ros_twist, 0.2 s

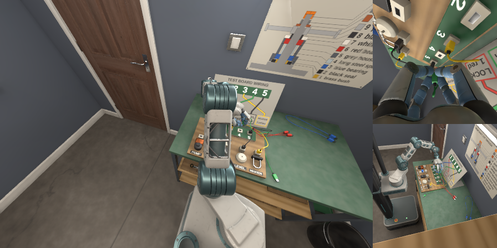R 564 31 120, 0 -65 -76, 96 -21 18, 17, tips 0 -17 156, 13 0 154, 0 20 157, -21 0 157. Base. Head 20 52. Camera 11 189 706, 58 21 -79, 33 -94 0

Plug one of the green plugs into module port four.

twist: {linear: {x: -0.005, y: 0.001, z: -0.010}, angular: {x: 0.14, y: -0.73, z: -0.92}}
gripper: {position: 0.002}
thumb: {thumb_x: 0.000, thumb_y: 0.000, thumb_z: 0.000}
index: {index_x: 0.000, index_y: 0.000, index_z: 0.000}
middle: {middle_x: 0.000, middle_y: 0.000, middle_z: 0.000}
ring: {ring_x: 0.000, ring_y: 0.000, ring_z: 0.000}
cmd_vel: {linear: {x: 0.000, y: 0.000}, angular: {z: 0.00}}
head: {pan: 0.00, tilt: 0.00}
